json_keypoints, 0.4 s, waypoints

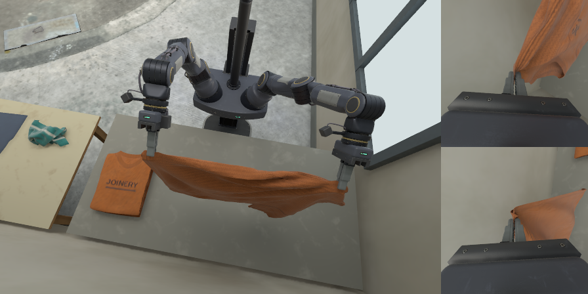R 673 -190 1477, 82 1 -58, -58 -1 -82, 3. L 671 370 1475, 82 0 -57, -57 0 -82, 3. Base. Camera 865 26 2069, -38 -3 -92, -17 98 4
{"right": {"points": [575.2, -191.2, 1545.9, 679.9, -190.1, 1486.1, 666.9, -190.2, 1467.6]}, "left": {"points": [572.5, 369.5, 1543.7, 664.3, 370.0, 1465.5, 677.6, 370.0, 1484.7]}, "base": [0.0, 0.0, 0.000]}

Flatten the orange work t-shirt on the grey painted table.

{"right": {"points": [575.2, -191.2, 1546.0, 679.4, -190.3, 1485.6, 667.4, -190.4, 1468.5]}, "left": {"points": [572.8, 369.9, 1544.2, 665.0, 370.3, 1466.7, 677.6, 370.3, 1484.8]}, "base": [0.0, 0.2, 0.000]}
